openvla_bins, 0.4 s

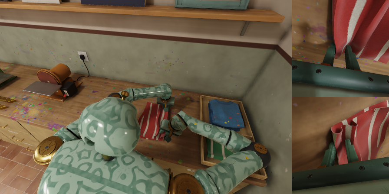R 107 213 809, -31 49 82, -91 -41 -9, 24. L 143 72 956, 15 52 84, -95 -14 26, 24. Base. Camera 738, -1 -73 -68

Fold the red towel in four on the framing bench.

135 128 125 120 151 103 84 137 130 127 126 129 127 83 128 128 128
